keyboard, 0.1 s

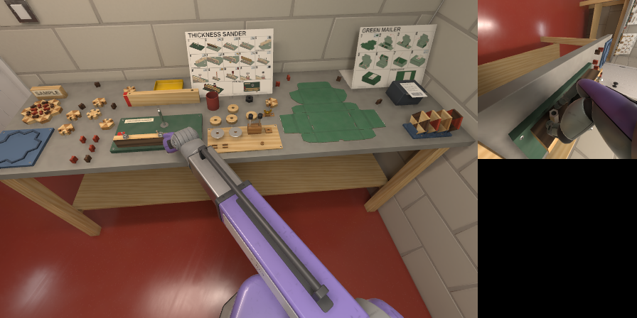R -234 684 603, 15 60 78, -94 34 -9, 12, tips 15 26 122, 15 69 123, 6 35 84, -9 31 76, -18 32 67. Base. Camera 729, 0 80 60, 100 0 0

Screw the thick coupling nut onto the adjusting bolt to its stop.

> a1 i1 l10
